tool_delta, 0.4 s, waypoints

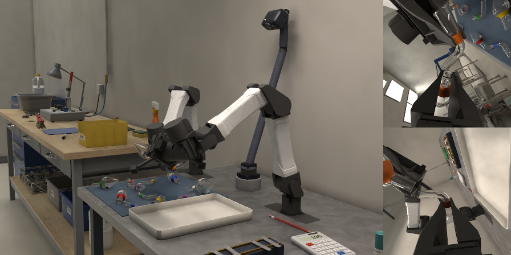R -61 335 1395, 58 13 -80, 9 97 22, 13. L -103 299 1359, -69 18 70, -31 80 -51, 18. Camera 1331, 0 14 99, 100 -1 0

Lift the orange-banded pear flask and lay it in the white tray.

R514497502501500502497 L500500500500500500496
